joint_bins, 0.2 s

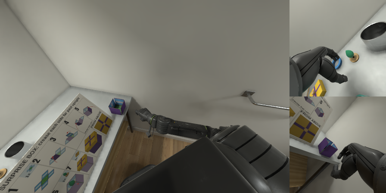R joints -3 49 -40 125 -21 -36 61, 432 -140 97, 47 17 -87, 81 30 50, 11, tips 14 23 90, 14 56 92, 5 36 62, -8 34 56, -18 33 50. L joints -19 51 22 95 19 -59 46, 405 619 107, 6 16 -99, -67 -73 -16, 57, tips 12 -5 105, 20 -74 105, 5 -76 105, -9 -33 56, -18 -33 50. Torso joints 779. Base. Head -26 49. Camera 122 -33 667, 59 -29 -75, -44 -90 0

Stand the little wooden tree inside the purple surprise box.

128 128 128 128 128 128 128 36 128 128 128 128 128 128 128 128 128 128 128 128 128 128 128 163 137 102 97 144 131 112 161 128 128 128 128 131 128 128 129 128 128 128 128 128 128 128 128 128 128 128 128 128
